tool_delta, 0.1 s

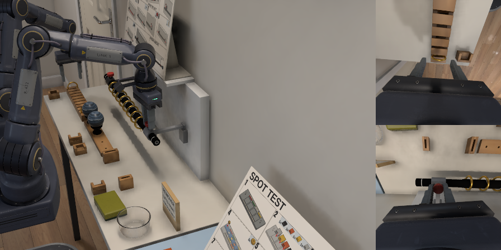R -134 768 1450, 2 100 0, -50 1 87, 24. L -515 873 2081, 0 100 0, -92 0 -40, 62. Base. Camera 954, -1 47 88, 100 2 0

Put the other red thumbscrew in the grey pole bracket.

R500500501499500547476 L500500500 B500500500
